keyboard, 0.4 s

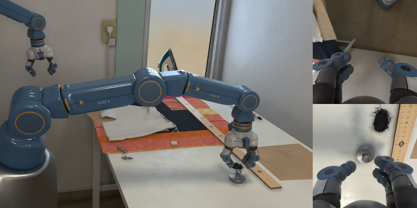R 312 545 1065, 6 100 1, 98 -6 18, 33, tips 0 -28 116, 15 27 117, -15 27 117. L -473 413 1551, 6 99 16, -89 13 -44, 50, tips 0 37 116, 15 -35 117, -15 -35 117. Camera 1466, 2 32 95, 100 -7 0

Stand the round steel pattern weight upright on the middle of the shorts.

R> d1 f33 w1 x2 thumb 0 0 1 L> x1
